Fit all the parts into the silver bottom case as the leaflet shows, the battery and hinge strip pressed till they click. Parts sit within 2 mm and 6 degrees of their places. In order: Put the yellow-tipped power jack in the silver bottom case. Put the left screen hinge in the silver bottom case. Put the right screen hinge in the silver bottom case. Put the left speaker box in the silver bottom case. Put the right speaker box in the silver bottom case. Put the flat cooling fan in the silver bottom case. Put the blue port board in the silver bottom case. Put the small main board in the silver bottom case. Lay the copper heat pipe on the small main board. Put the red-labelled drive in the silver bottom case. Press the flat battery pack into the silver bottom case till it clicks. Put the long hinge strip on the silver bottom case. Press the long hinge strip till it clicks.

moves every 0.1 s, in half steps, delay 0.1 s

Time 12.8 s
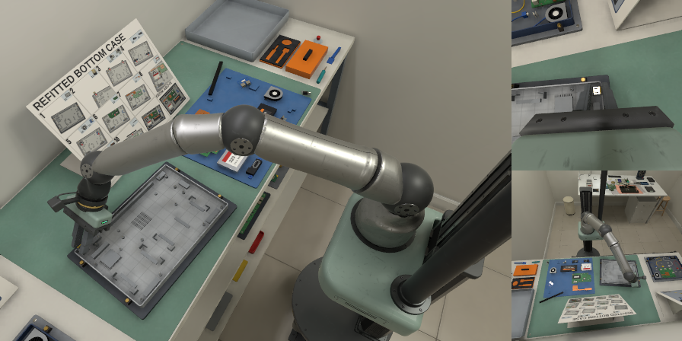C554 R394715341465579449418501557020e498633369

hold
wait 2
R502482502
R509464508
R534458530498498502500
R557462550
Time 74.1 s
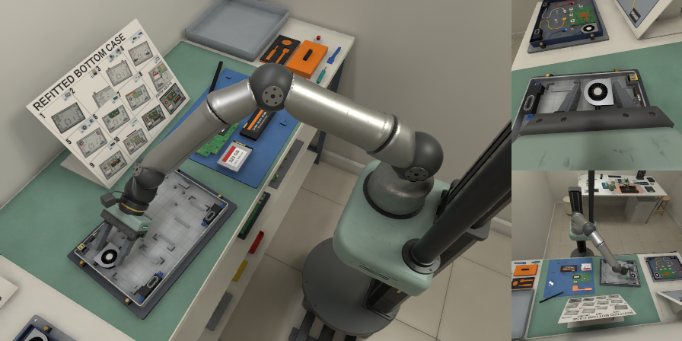C554 R413711336456558431416499554048e513628395

R562470544504456499500
R572474556506446499500
R574480557508444499500
R573486561512444500500
R571488560512442500500
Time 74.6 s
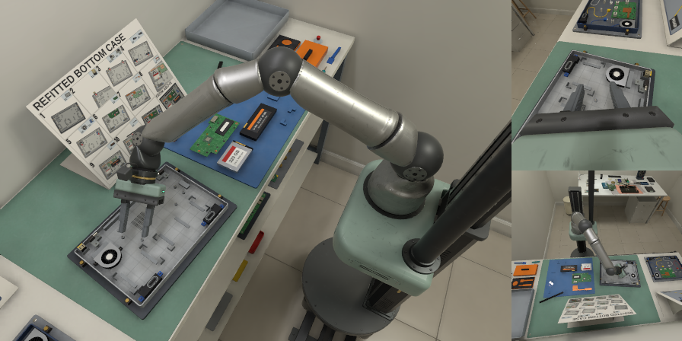C554 R432705350491563423400497509047e516623401

R569490562512442500500
R567492563512442502500
R564492565512442504500
R562492567509442506500
R558494566509442506500
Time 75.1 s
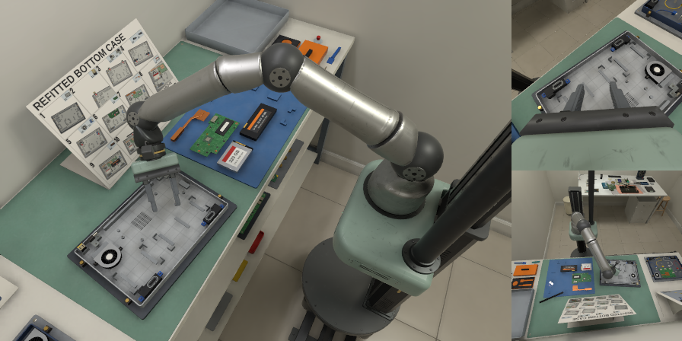C554 R451702368528572436410495456047e517623404

R556494568509442508500
R554496567507442507500
R554496569505442507500
R551496571503442507500
R549496573503442507500
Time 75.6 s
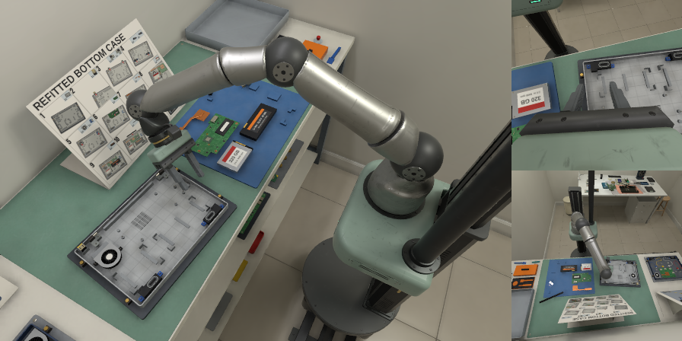C554 R466701387550578462447493416047e519619405

R547498574501442504500
R542498576500442502500
R540498577500442502500
R538498577500442502500
R536500579498442500500
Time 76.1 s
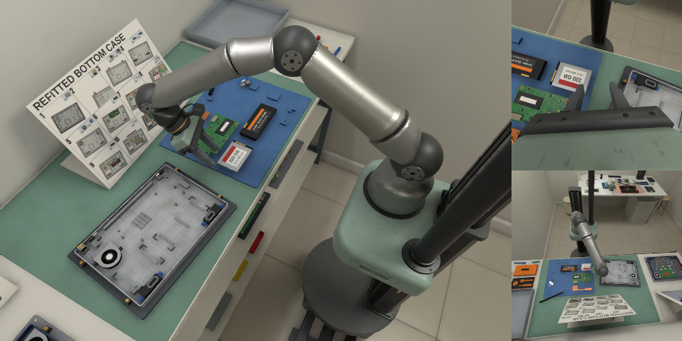C554 R478700407560580492498492400047e524614407

R534500580499440496500
R531500582499442494500
R527500581501442494500
R527502583501442494500
R525502583503444492500e524478514
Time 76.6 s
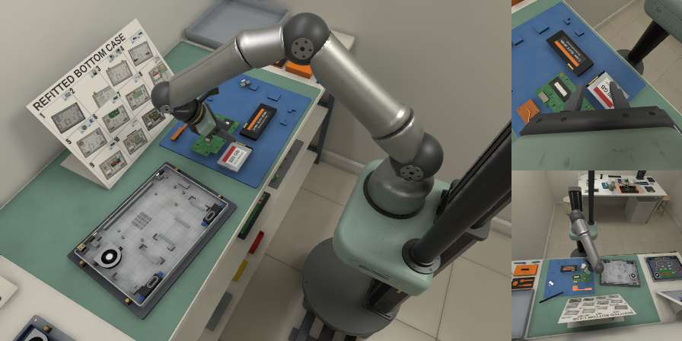C554 R487700432558576529555489417047e529608409

R521502584506444491500
R519502584506444491500
R517502584508442491500
R516504588509444493500
R512504589509444493500
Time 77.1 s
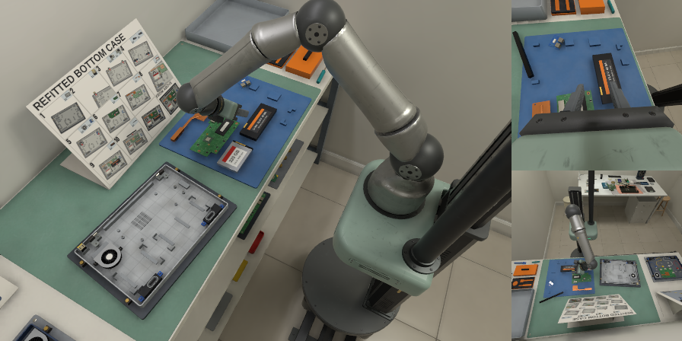C554 R492701456540569561589487456047e536602412

R510504589511444494500
R508508590513444496500
R505508592513444496500
R503510594511444498500e531488523
R501512595510444500500e531494531
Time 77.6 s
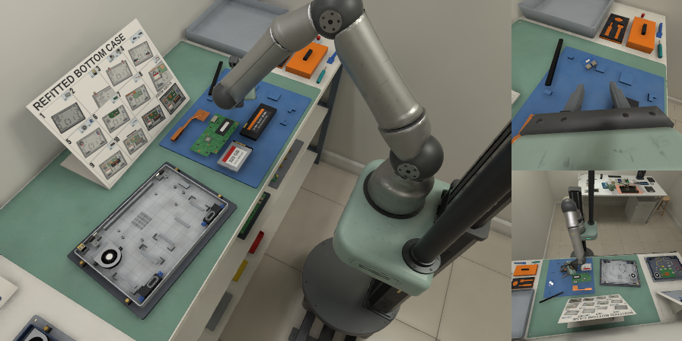C554 R494703479508561579599485502047e544597416

R500516597510444500500e528500539
R497520593508446501500e527508549
R498528573504456501500e522516552
R498532550502470500500
R497524528502484502500
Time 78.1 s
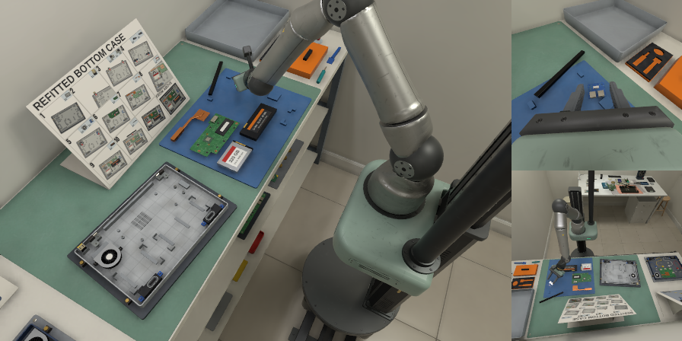C554 R493709501474556579589482542047e550600428

R498516510
hold
R500504500
hold
hold
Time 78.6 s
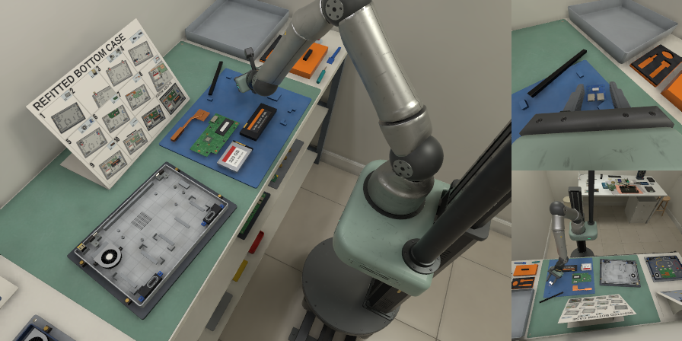C554 R493712502471555578588483544047e550602430

hold
R500512500
R500522500
R500524500500498500500
R500518500
R500514500
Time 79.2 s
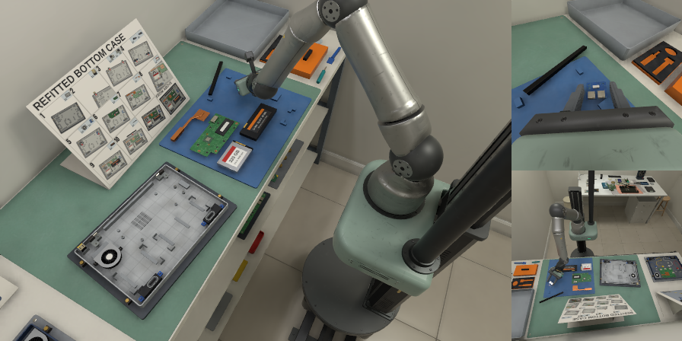C554 R494716502471555578588483545047e548605433

R498508500
hold
hold
R500500500500500500460
R500500500500500500460
